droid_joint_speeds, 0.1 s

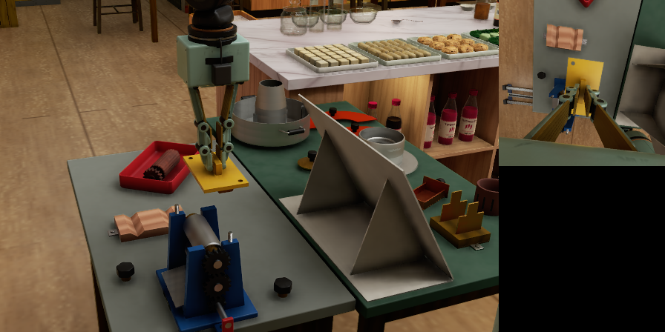R joints 48 30 112 -1 37 -138, 484 -519 240, 0 -1 -100, -100 -1 0, 13. Torso joints 160. Base. Camera 811 558 756, -31 -85 -43, -94 34 1

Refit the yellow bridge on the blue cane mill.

[-0.33, -0.06, 0.16, 0.00, -0.10, 0.33, 1.00, 0.000, 0.000, 0.000, 0.00]
